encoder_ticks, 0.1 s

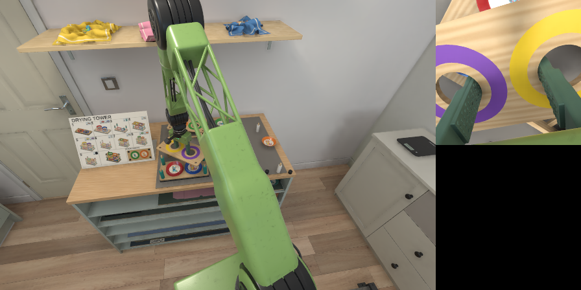R joints -3 49 112 1 18 -127, 804 36 128, 0 0 -100, 78 63 1, 62. Torso joints 816. Base. Camera 16 162 921, 66 -28 -69, -39 -92 0
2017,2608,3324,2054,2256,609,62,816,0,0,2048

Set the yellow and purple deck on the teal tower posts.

2012,2604,3341,2056,2244,509,51,816,0,0,2048
